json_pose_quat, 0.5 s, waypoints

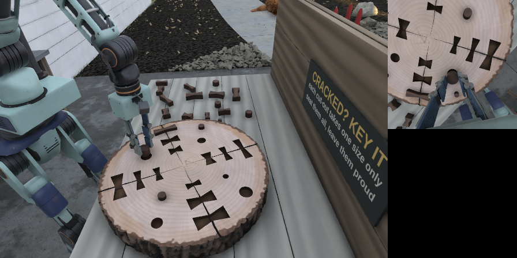R 498 4 112, 0 -1 -100, -26 -96 1, 32. Base. Camera 903 -437 574, -37 72 -59, 91 40 -8
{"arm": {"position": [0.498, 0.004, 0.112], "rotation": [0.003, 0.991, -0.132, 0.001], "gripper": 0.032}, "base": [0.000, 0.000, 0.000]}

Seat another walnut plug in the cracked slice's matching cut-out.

{"arm": {"position": [0.500, 0.003, 0.096], "rotation": [-0.001, 0.991, -0.136, -0.001], "gripper": 0.000}}
